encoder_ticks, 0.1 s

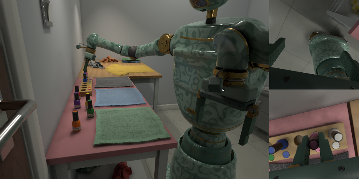R joints 22 74 19 72 102 -109 30, 454 -703 891, 31 -10 -94, -33 -95 -1, 18. L joints 102 65 -79 137 137 -120 113, 380 250 909, -1 0 -100, 0 -100 0, 110. Torso joints 205. Base. Camera 764 450 1132, -50 -80 -32, -85 53 2
2295,2886,2266,2862,3210,809,2390,18,3208,2791,1150,3610,3604,688,3333,110,205,0,0,2048

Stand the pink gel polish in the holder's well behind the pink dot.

2297,2881,2262,2860,3204,815,2385,16,3208,2791,1150,3610,3604,688,3333,110,205,0,0,2048
